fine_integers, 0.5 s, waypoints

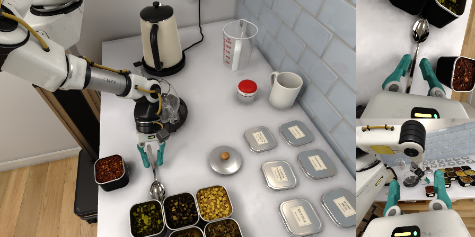R 345 -16 377, -9 99 -8, 99 9 7, 72. L 383 333 37, 59 -11 -80, 3 -99 17, 18. Camera 697 383 587, -63 7 -78, 20 98 -7
34514,-1627,37743,-11626,-13658,-11593,7200,38319,33268,3748,28426,1276,9295,1805

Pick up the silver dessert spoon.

34504,-1654,37742,-11613,-13663,-11603,7200,38316,32862,1673,28399,1305,9259,1752
